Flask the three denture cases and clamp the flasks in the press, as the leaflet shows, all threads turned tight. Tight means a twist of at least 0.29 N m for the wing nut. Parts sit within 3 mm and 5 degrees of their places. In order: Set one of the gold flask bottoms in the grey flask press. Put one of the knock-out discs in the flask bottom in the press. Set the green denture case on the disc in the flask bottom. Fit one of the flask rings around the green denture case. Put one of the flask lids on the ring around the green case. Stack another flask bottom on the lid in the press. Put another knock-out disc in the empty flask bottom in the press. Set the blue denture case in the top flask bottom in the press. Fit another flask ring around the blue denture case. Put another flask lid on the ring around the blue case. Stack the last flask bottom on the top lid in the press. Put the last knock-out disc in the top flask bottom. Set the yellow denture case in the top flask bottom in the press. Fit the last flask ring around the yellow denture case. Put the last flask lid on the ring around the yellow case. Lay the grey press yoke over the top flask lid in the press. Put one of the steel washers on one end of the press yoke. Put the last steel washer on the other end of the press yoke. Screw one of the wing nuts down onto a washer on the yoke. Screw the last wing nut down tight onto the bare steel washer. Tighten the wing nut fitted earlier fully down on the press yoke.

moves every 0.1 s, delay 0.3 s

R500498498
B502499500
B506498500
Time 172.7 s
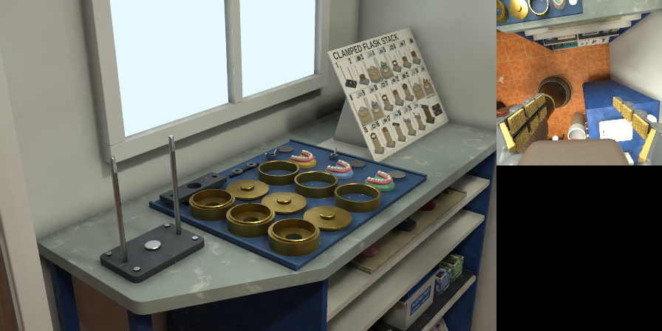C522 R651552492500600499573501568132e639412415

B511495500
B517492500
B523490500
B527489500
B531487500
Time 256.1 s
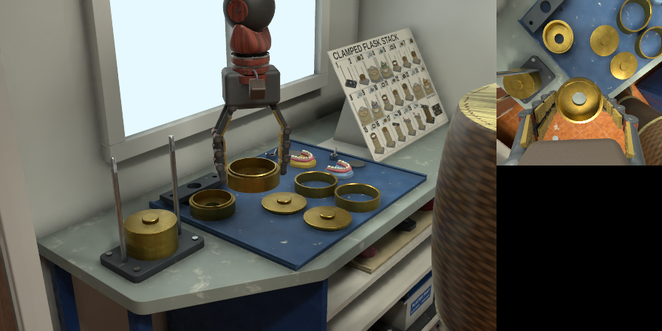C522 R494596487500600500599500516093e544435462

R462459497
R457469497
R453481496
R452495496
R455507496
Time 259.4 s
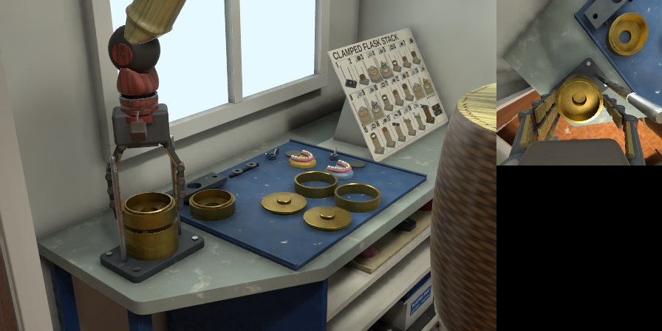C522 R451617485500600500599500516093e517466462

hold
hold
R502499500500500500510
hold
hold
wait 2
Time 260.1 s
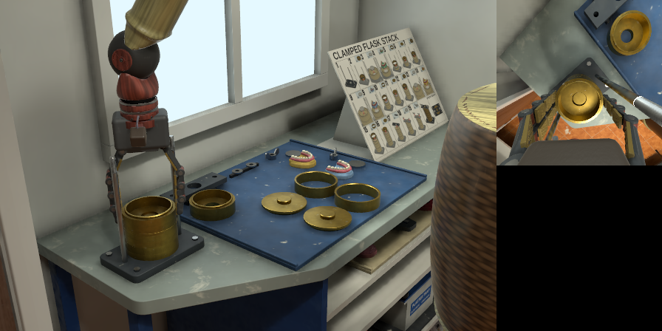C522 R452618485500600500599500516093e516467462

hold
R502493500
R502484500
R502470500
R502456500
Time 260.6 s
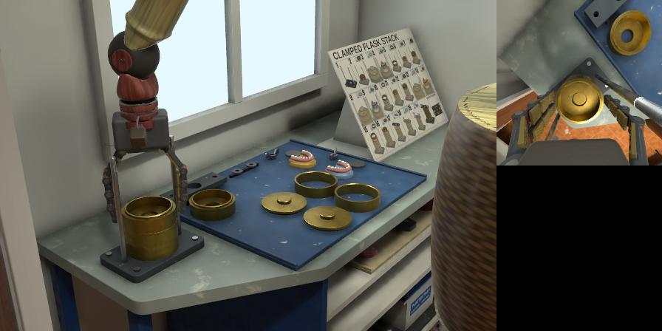C522 R452618485500600500599500516103e516467462

R502446500
R503443500
R507445505500501500460
R514448512500502500460
R524458521499503499460
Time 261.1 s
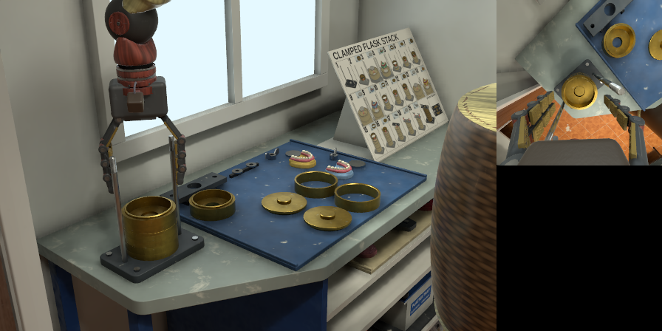C522 R452598485500600500599500516103e524451460

R534473530499505499500
R540488536500506499500
R542498537500506499460
R542505537500506499464
R542509537501506500500
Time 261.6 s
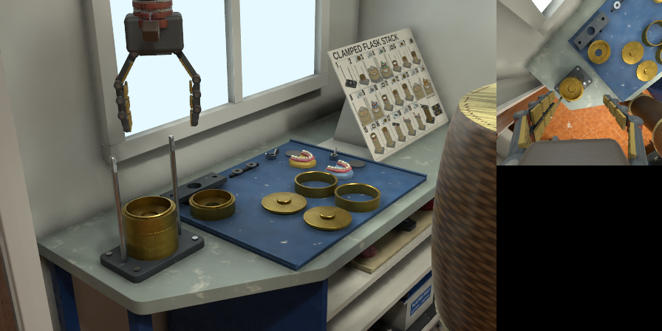C522 R464577495499600500599501510094e538437464

R541512536501507500500
R541515535501507499500
R540517535500507499500
R540519535500507500500
R540519535501507500500
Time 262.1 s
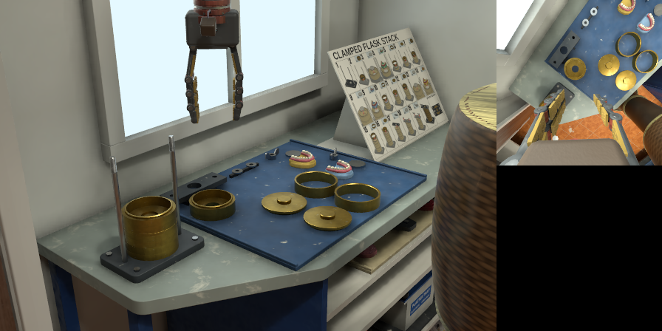C522 R486582514499600500600501498058e547436474

R540518535501508500500
R540519534501508499500
R540519535501507499500
R539519535501507500500
R539518535501507500500
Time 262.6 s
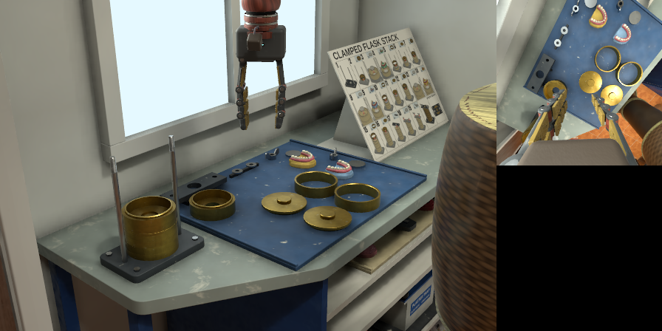C522 R508593532499600499599501484054e554441488

R540519534501507500500
R540519535501507500500
R540519535500507499500
R539519535501507499500
R538519535501506500500
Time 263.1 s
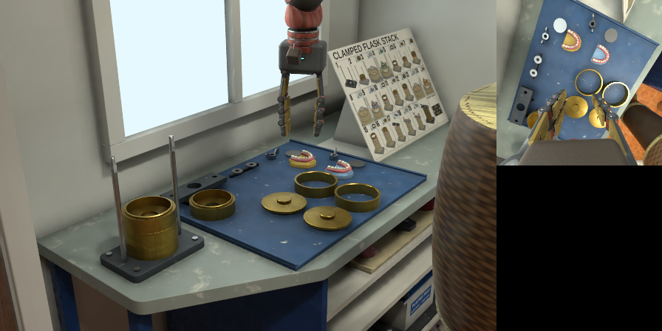C522 R529604551499600500596501471054e564449502

R539519534501506500500
R538519533501506499500
R535520530501505499500
R527519524501504500500
R517517515
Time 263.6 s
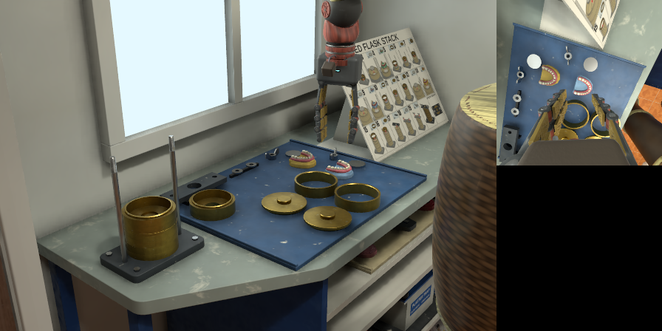C522 R551615569499600499591500460054e575460516

R508510506
R502503500501500499500
hold
hold
hold
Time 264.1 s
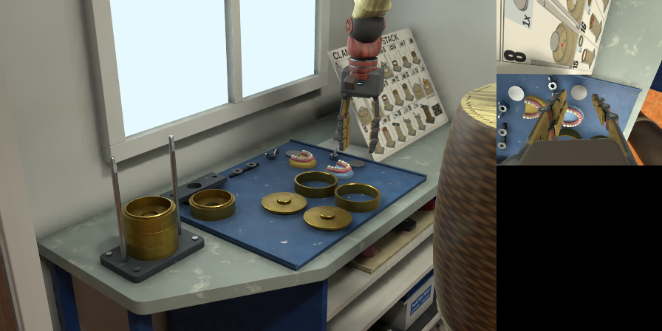C522 R562625578499600499589500455054e580467522

hold
hold
R499498499
hold
R499498498
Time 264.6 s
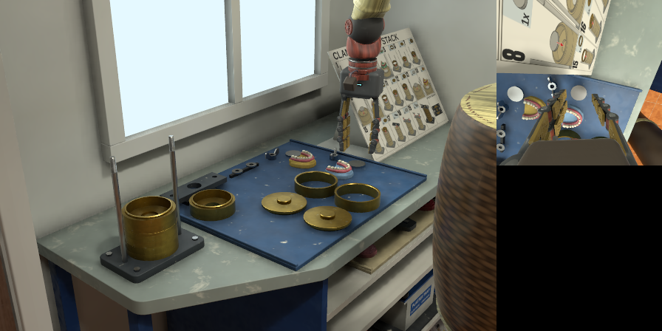C522 R562625578500600500589500455054e579467522

hold
hold
R500504499
R500510499
R500516498
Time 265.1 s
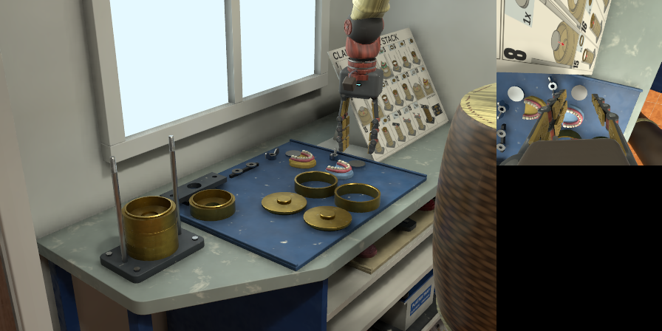C522 R561625578500600500589500455054e579467522

R500518499
R500515498
R500508499
R500502498
hold
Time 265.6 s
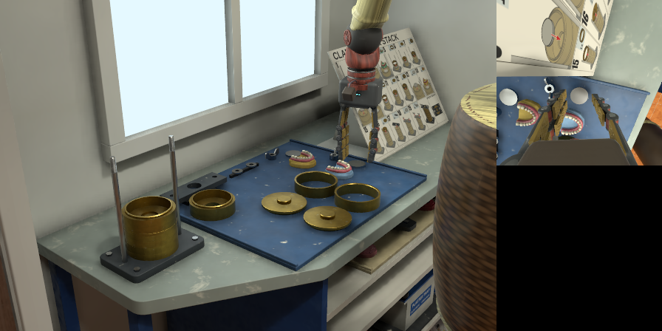C522 R561633578500600499589500455054e578474524

R501498498501500500460
R500498499501500500460
R500499499500500500460
hold
hold
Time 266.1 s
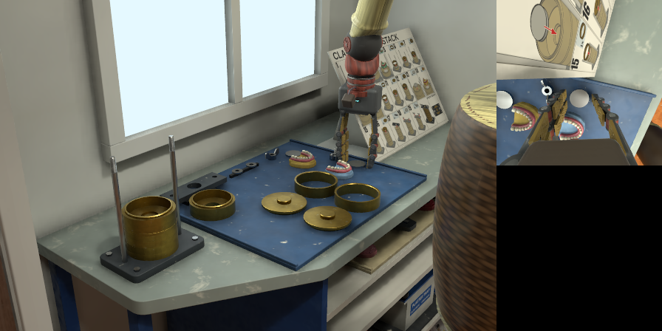C522 R561634578500600500589500455054e578475524

R500497498500500500460
R500497498500500500460
R500498499500500500490
R500498499500500500490
R500498499501500500490
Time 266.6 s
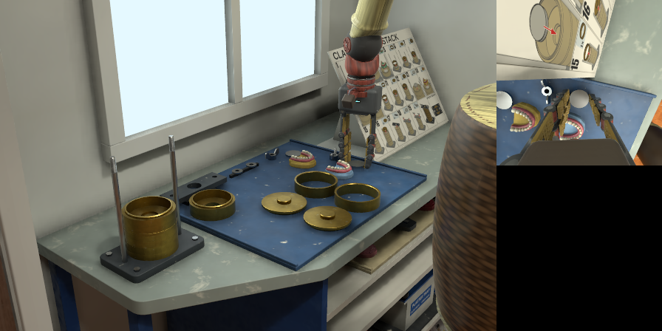C522 R561634578500600500589500455041e578475524

R500497499
R500490498500500500500
R500480498
R498466497500499500500
R495456493500497500500
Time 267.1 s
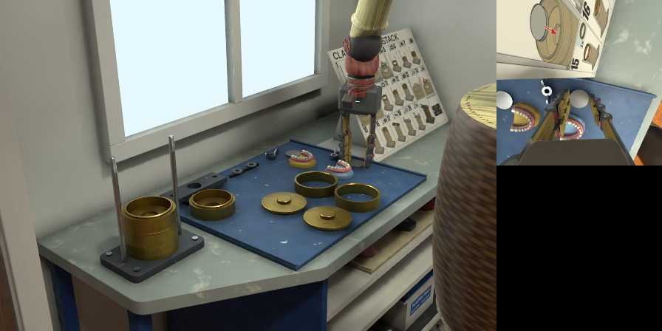C522 R561634578500600500589500455040e578474524

R484456484500495500500
R473464473499495500500
R465473467499495499500
R462479465499494500500
R462482464499494500500
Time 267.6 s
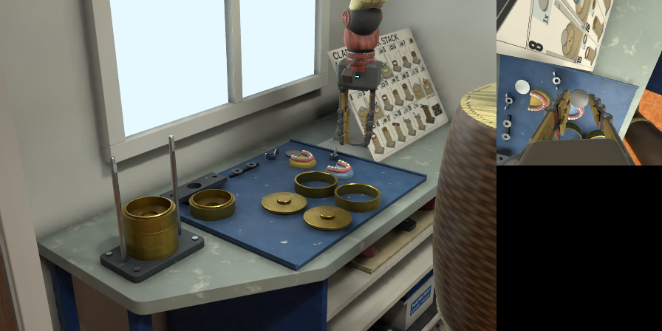C522 R556616574500600501592501460040e576458515

R462482463500494500500
R462482463500494501500
R463481463499493501500
R462481464499493501500
R462481464499493500500
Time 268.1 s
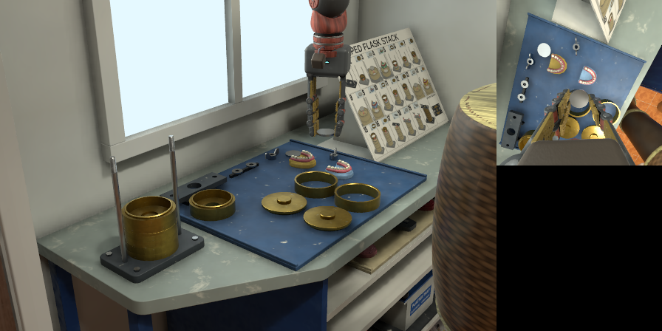C522 R535605556501600501595500470040e565448502

R462482464499493500500
R462482465499493501500
R462482464499493501500
R463481465499493500500
R463481465500493500500
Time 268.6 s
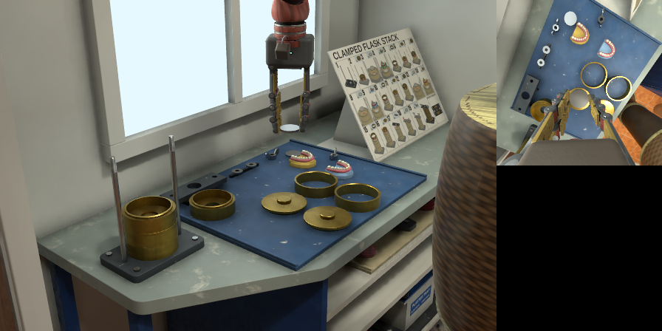C522 R514596538500600501598500483040e555441488

R463481465500493501500
R463481465499493501500
R463481465499494501500
R463481466499494501500
R463481466499493500500
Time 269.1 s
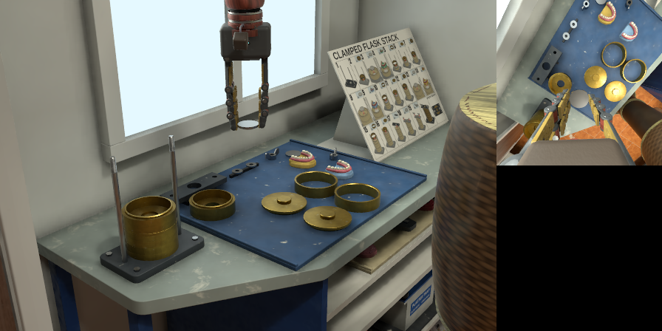C522 R492587519500600501600500496040e547437475

R463483465499494500500
R462486464500494501500
R462490464500494501500
R463496465499495501500
R467509469499496501500
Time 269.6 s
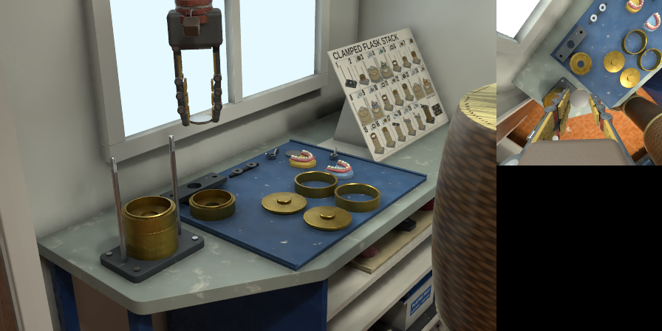C522 R471578501501600501600499508040e539436464

R473522475499496501500
R485538485
R495548495
R502551500500500501500
R503547502
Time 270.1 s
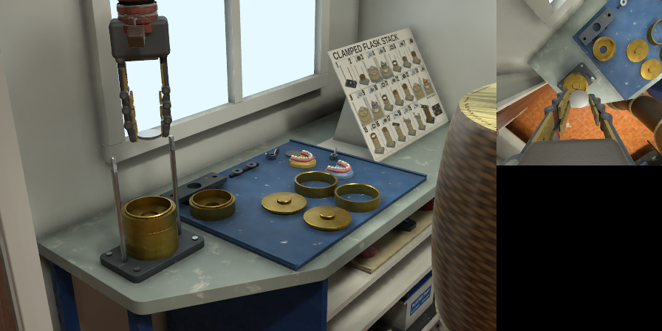C522 R452583485501600500599499516040e527446459

R503535501
R503523501
R502509501
hold
hold
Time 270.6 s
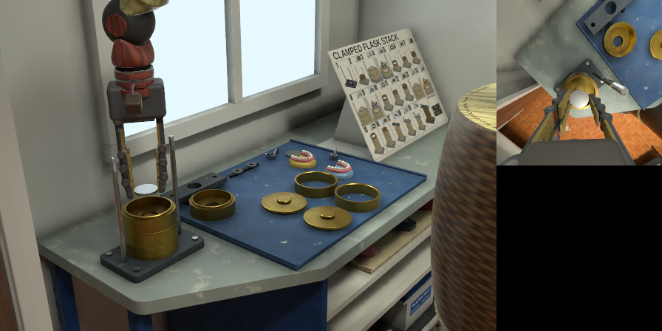C522 R451607484500600500599500517040e519460461

R502498500
hold
hold
hold
R503498501
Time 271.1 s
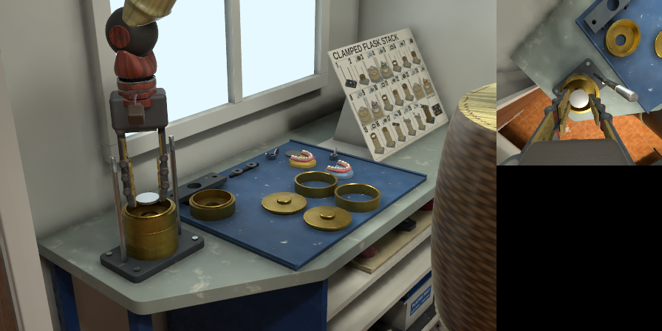C522 R451609485500600500599500517040e519461461

hold
hold
hold
hold
hold
hold
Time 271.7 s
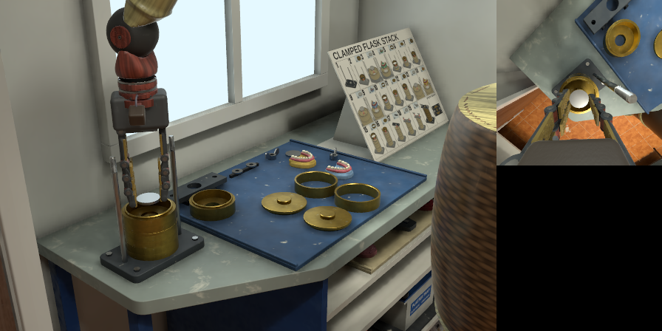C522 R452609485500600500599500517040e519461461

R502503499
R502509499
R502513500
R501511500
R501509500
R501504500
R502501500
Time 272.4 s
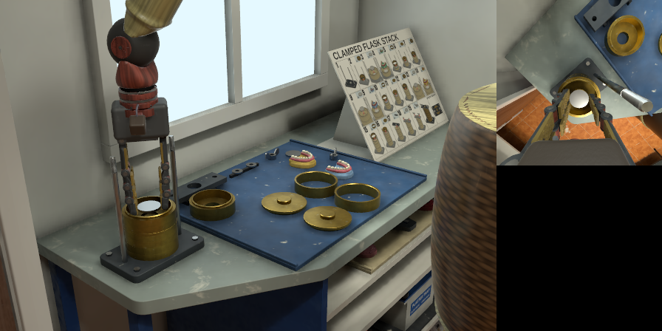C522 R452615485500600500599500517040e517465462

hold
hold
hold
R501499500500500500510
R501499500500500500504
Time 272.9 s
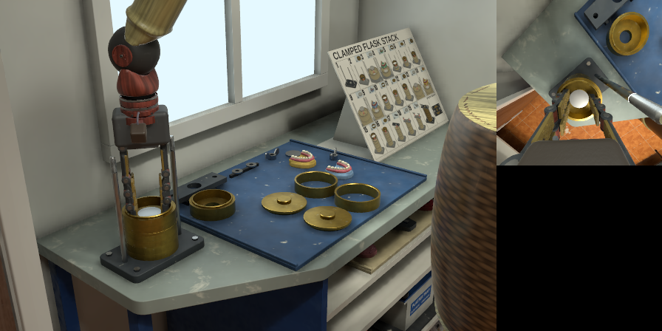C522 R452617485500600500599500517040e517466462

hold
hold
R502498500
R501490500
R501479500
R501464500
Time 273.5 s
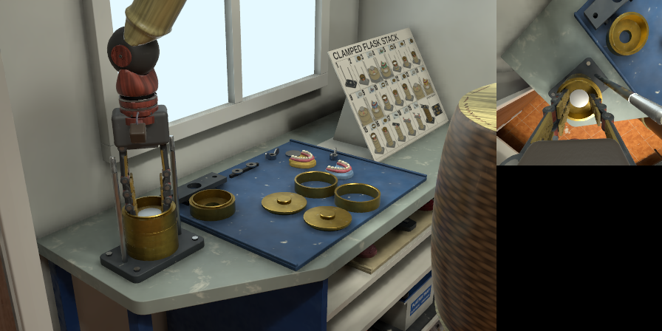C522 R452617485500600500599500517044e517466462

R502451500
R504445501
R506444503500500500519
R511446508500498500500
R517449513500496499500
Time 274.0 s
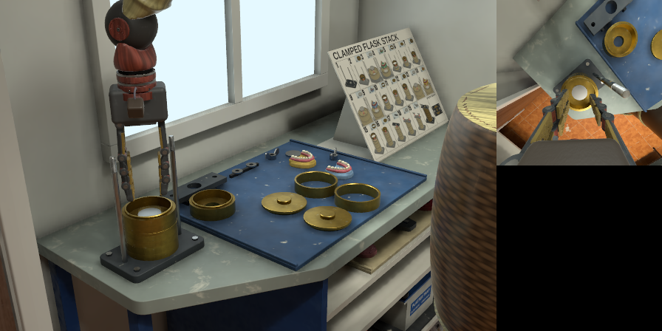C522 R452600485500600500599500517044e524452460

R526460522499495499500
R534473530500494499500
R540489535500493499500
R542500536500493499500
R542509536500493499500
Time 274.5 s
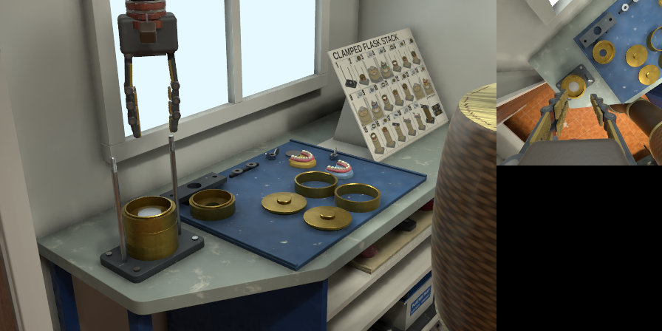C522 R461576492499600500597501522057e538436461

R541513535500492499500
R540517534501492499500
R540519534501492500500
R539520533501491500500
R539521533501491500500
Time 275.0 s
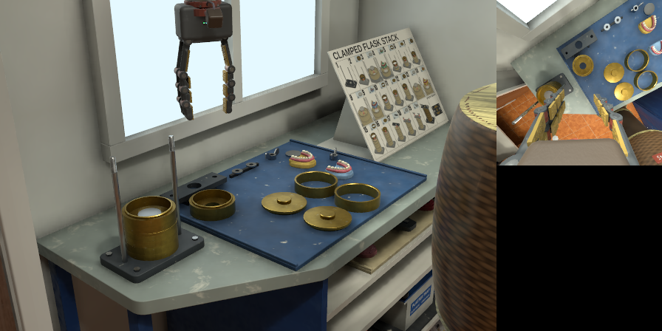C522 R482579510500600499593501536063e547435471

R539523533501492499500
R539523533501492499500
R538523533501491500500
R538523533501491500500
R538523532501492500500
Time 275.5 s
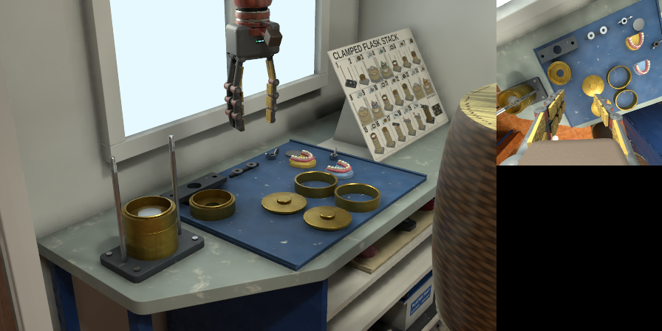C522 R504591528500600499586500550063e553440484

R538522533501492500500
R538523533501492499500
R538523533501493499500
R538524532501493500500
R537524531501493500500
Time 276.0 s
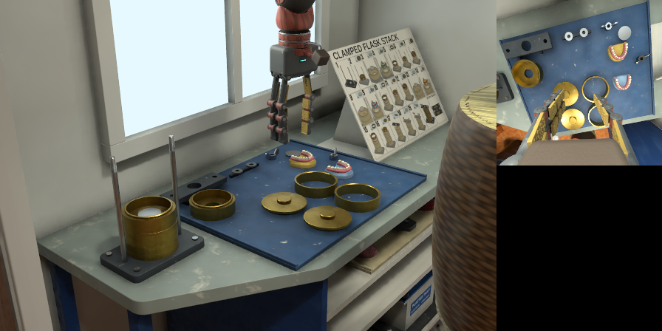C522 R524604545499600499577501564063e560448499

R535524529501494499500
R531524528501495499500
R523521520501497500500
R513515511501498500500
R505507503
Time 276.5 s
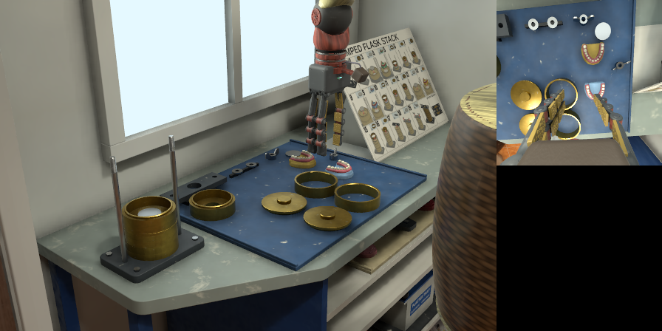C522 R544618561500600499569501573063e569460513

R501501499
hold
hold
hold
hold
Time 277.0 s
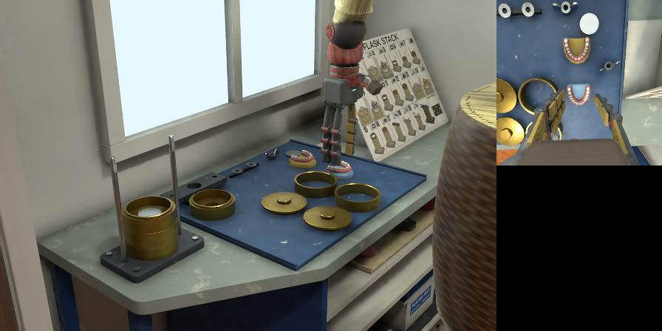C522 R549625566500600500567500575063e571464516

hold
R499498498
hold
hold
R500498498
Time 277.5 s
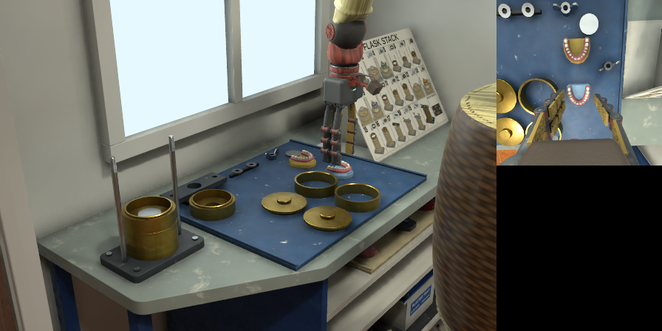C522 R549625566500600500567500575063e571464516

hold
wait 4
R500506499
R500513500
R500515500
R500511500
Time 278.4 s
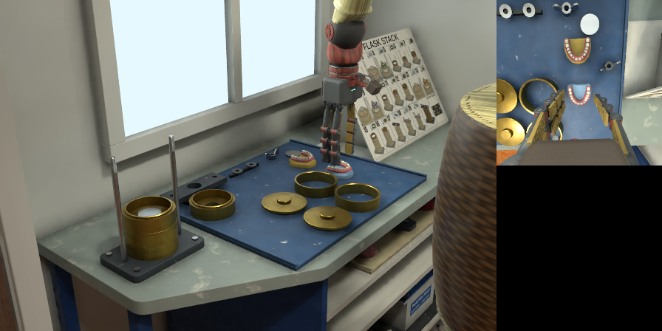C522 R549625566500600500567500575063e571465516

R500506498
hold
hold
R500497499500501500460
R500498499500501500460
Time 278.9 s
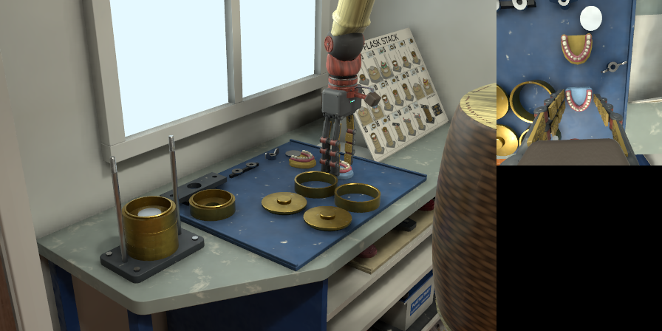C522 R549632566500600500567500575063e570470518

R500498499501500500460
Re495502506
R500498499500500500460
R500499499500500500490
R500499499500500500490
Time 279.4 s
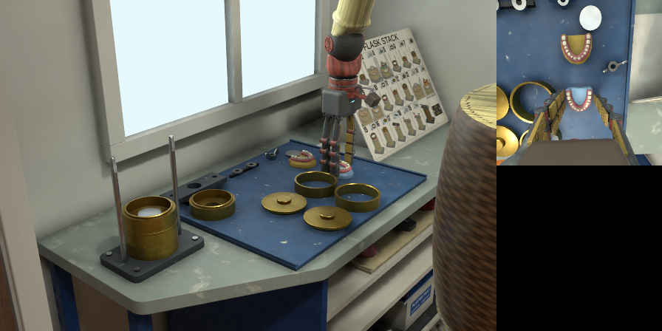C522 R549631566500600500567500574058e570469518

R500499499500500500490
R500497499
R500490498
R498481496
R490470490
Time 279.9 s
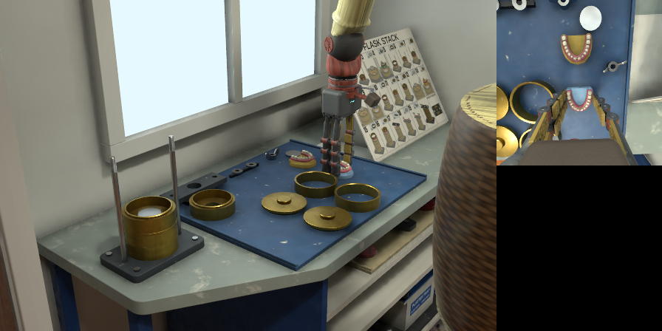C522 R549631566500600500567500574055e570469518

R482463482
R472465474
R465471468
R462475465
R462476466
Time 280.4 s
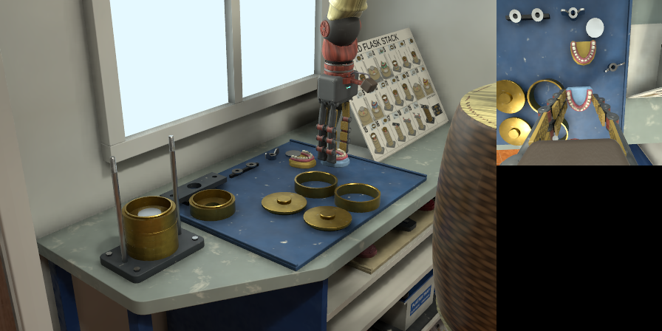C522 R543618561500600501567499574055e567457510

R463476466
R463475466
R463475466
R463476466
R463476466
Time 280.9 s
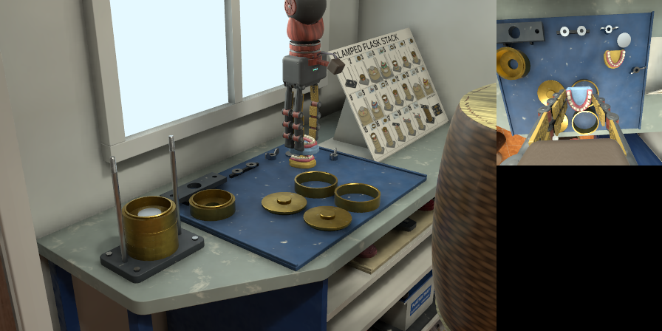C522 R522605544501600501567499574055e557447495

R463475467499500501500
R463475467
R463475467
R463475467
R463475468
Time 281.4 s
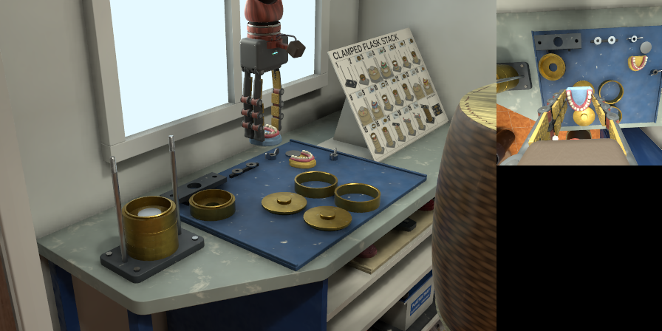C522 R501593526500600501567499574055e549439481

R464475468
R465476467
R463477466
R462480466
R461486465
